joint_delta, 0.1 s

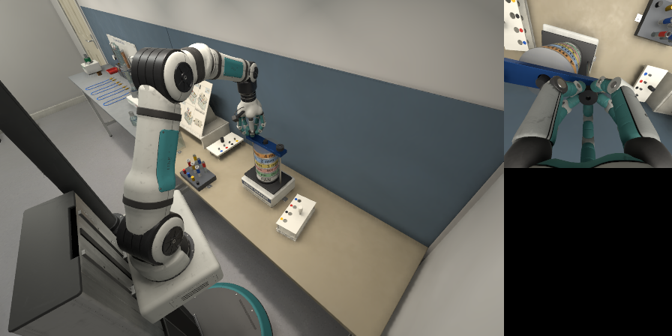R joints -35 29 88 0 63 -27, 536 339 1108, 0 0 -100, 46 89 0, 26, tips 0 -20 146, 19 -6 147, 13 17 147, -13 18 146, -20 -7 146. Torso joints 751. Base. Camera 139 -397 1696, 33 64 -69, 85 -53 -9

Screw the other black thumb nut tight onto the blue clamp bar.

R501500498500500770485t500513493i482506489m488485489r510485490l516505491 B500500500
